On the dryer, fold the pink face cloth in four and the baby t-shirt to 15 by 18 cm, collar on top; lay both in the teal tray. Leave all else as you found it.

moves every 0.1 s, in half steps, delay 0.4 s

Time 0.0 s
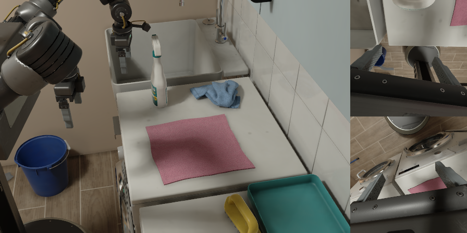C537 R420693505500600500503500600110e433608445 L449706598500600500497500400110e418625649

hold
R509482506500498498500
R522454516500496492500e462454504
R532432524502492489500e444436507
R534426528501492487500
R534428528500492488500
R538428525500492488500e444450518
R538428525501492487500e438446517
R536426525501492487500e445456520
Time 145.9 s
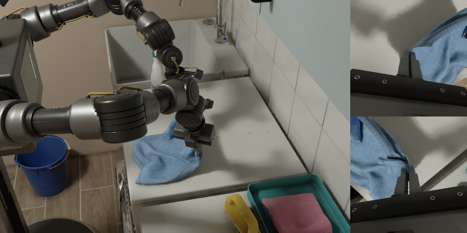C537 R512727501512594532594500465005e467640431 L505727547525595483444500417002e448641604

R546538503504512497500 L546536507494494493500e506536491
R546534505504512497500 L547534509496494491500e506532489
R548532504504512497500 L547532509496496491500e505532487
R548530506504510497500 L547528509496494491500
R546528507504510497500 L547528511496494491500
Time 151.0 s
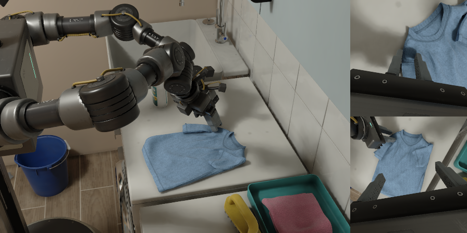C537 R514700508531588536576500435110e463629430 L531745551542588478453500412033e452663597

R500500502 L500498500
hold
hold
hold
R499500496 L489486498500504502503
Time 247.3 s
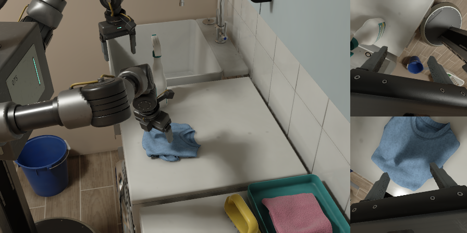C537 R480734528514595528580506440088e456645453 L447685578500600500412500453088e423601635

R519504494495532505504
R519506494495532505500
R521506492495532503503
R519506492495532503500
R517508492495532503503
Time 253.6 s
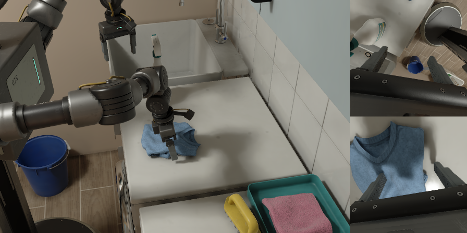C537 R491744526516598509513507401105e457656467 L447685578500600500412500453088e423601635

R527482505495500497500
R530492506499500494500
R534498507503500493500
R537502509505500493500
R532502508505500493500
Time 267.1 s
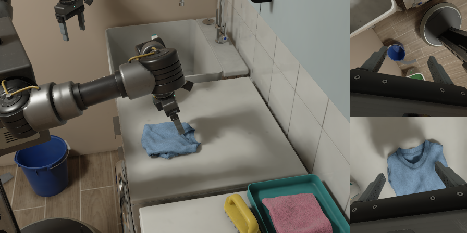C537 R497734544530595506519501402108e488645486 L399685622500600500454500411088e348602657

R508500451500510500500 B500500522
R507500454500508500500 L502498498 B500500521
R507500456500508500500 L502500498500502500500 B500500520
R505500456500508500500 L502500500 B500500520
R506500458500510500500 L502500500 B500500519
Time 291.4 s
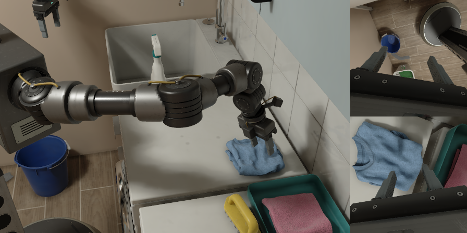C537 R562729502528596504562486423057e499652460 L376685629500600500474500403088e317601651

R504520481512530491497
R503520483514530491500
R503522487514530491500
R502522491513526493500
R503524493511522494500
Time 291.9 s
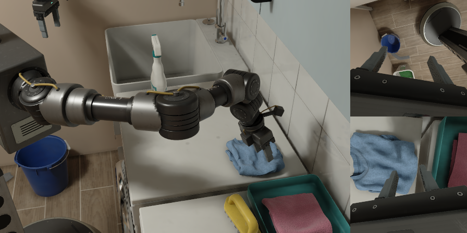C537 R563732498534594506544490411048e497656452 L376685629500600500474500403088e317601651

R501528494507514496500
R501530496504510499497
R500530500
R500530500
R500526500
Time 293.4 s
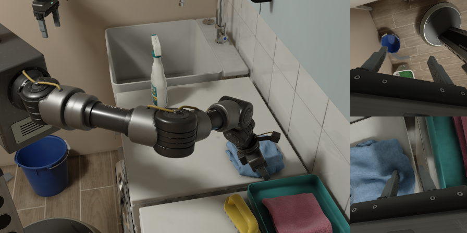C537 R564747494543590507516500401042e495664446 L376685629500600500474500403088e317601651

R500504500
R500504500
R500504500
hold
R500502500
R500504502500500500494
R499504504
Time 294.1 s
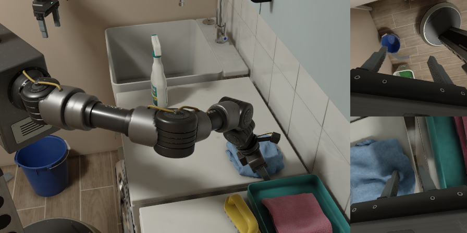C537 R564748494543590507516500401042e495664446 L376685629500600500474500403088e317601651

R499502506500500500487
R500502508
R500502508500500500490
R500504508500500500490
R499506506500500500495
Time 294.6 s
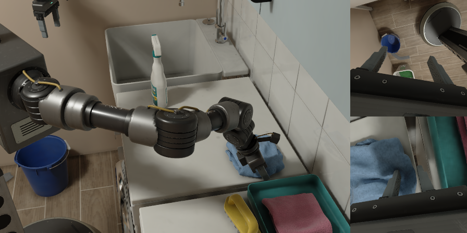C537 R564748495543590507516500401030e495664447 L376685629500600500474500403088e317601651

R497504507
R499504506498500500493
R500506508498500500493
R499506506
hold
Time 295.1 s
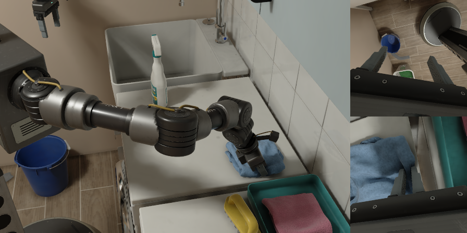C537 R564748497544590508516501401014e496664448 L376685629500600500474500403088e317601651

R500506502
hold
hold
hold
R502492498
R503482493
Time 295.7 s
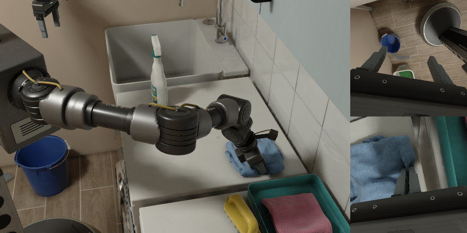C537 R563748498544590507516500401005e496664449 L376685629500600500474500403088e317601651

R506472489
R507462484
R510458480500500502500
R514458479
R516460478
R519462476
R519470474
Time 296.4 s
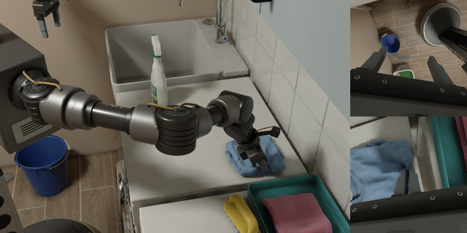C537 R564743496543590507516500401005e496663447 L376685629500600500474500403088e317601651

R520478469
R520484467502500500500
R519486463
R520488459
R520490459
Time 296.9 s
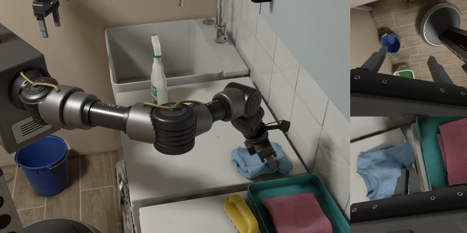C537 R569733490542590507516500401005e494660445 L376685629500600500474500403088e317601651

R517494466
R511498475502500500500
R505500487
hold
hold
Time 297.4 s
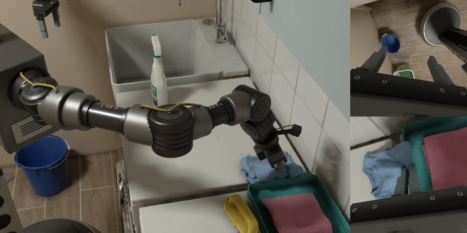C537 R574730480542590508516501401005e493659442 L376685629500600500474500403088e317601651

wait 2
R500500498
R501498494
R503496483
R505494474
R507494464502502500500
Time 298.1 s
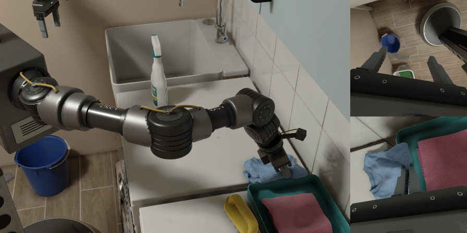C537 R575730477542590509516502401005e493660442 L376685629500600500474500403088e317601651

R508494460
R508496458502500500500
R508496458502500500500
R506498458502500500500
R506498460504500499500
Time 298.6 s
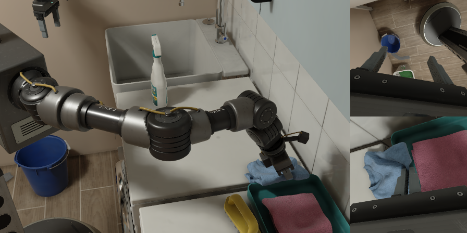C537 R576729472542590509516503401005e492660440 L376685629500600500474500403088e317601651

R508500460
R508502458504500501500
R506504460504500501500
R506506460506502501500
R506508460
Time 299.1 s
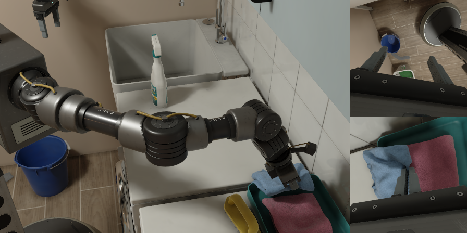C537 R578728461543590512516505401005e490660436 L376685629500600500474500403088e317601651

R506510458504500501500
R506510460506500501500
R506510462
R506512460504500501500
R506514462504500501500
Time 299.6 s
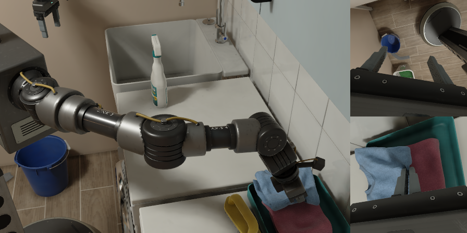C537 R580730450542589515515510402005e489662435 L376685629500600500474500403088e317601651

R506518462504500501500e516510527
R507516466504500499500
R505512474504500499500
R503508483
hold
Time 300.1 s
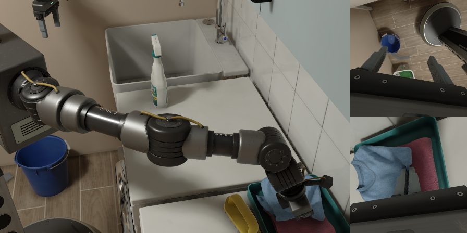C537 R581733440541589520515514402005e492663440 L376685629500600500474500403088e317601651

hold
hold
hold
hold
R500492498
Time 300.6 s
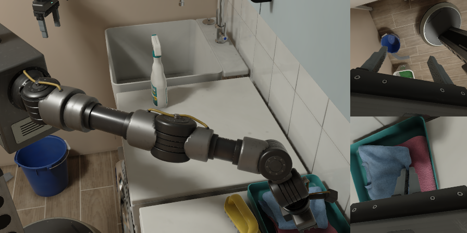C537 R582736434541588522516517403005e494666444 L376685629500600500474500403088e317601651

R500482498
R500474500
R500470502
R500470500
R502472500500498502500
R504476497
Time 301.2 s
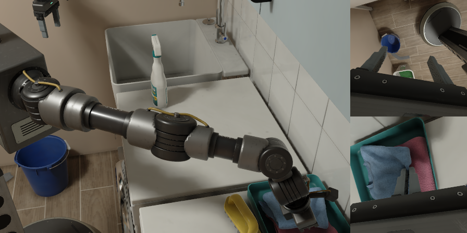C537 R582734434541588522515517403005e494665444 L376685629500600500474500403088e317601651

R505480495502500500500
R505482485
R503484477502500498500
R503488477502500498500
R503492483
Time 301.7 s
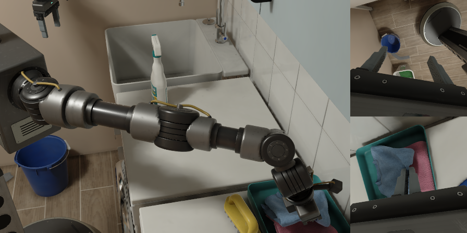C537 R583727434540589523516517403005e496663449 L376685629500600500474500403088e317601651

R502496489
hold
hold
hold
R500500500
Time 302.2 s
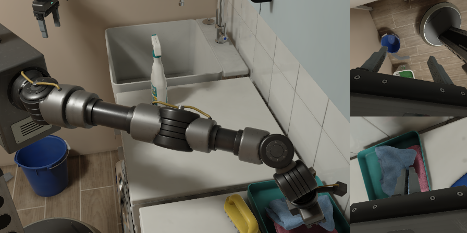C537 R584723429542588524516519403005e496663449 L376685629500600500474500403088e317601651

R506504501502500498500
R515508501
R520516500501500496500
R521520502501502494500
R519524502503502493500
R515526501
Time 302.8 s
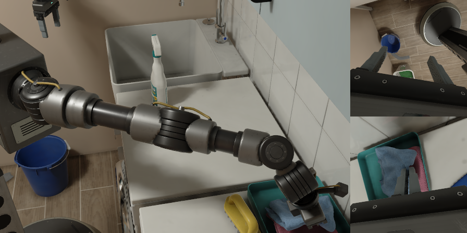C537 R585724429542587524516519403005e496664449 L376685629500600500474500403088e317601651

R510530500502500498500
R508532500501500496500
R505532503
R501530504
R501524504
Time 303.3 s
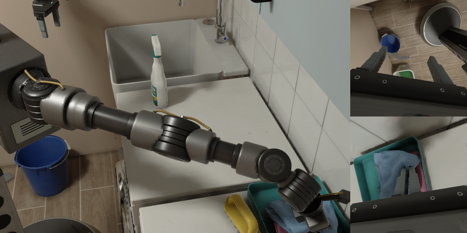C537 R589730429546586525516520403005e496670448 L376685629500600500474500403088e317601651

R500518502
hold
hold
hold
R498498500498500500511
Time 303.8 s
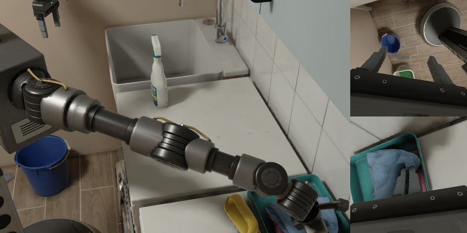C537 R590738430547585525516520403005e495676447 L376685629500600500474500403088e317601651

R498498500498500500523
R498496502
R500490502500500500521
R500476500
R500464500
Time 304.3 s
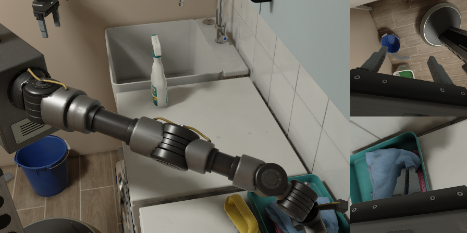C537 R590738430547585525516519403005e495676447 L376685629500600500474500403088e317601651

R498454500
R498448500498500500513
R493452504498502500500e504462507
R482462510498502500520e497454495
R469464517496502501500e480442461
